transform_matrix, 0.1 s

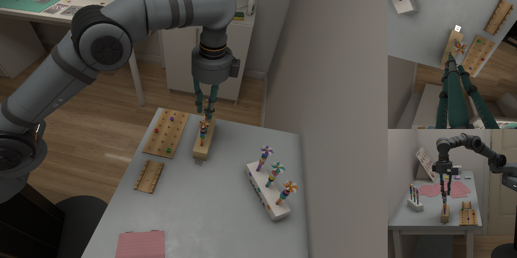R 664 87 162, -1 1 -100, -77 -63 0, 30. Base. Camera 536 -385 647, 12 63 -77, 99 -17 1
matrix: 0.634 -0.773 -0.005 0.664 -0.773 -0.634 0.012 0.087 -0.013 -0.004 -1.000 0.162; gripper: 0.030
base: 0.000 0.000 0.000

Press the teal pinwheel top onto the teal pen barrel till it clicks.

matrix: 0.635 -0.773 -0.004 0.663 -0.773 -0.635 0.014 0.088 -0.013 -0.006 -1.000 0.156; gripper: 0.001
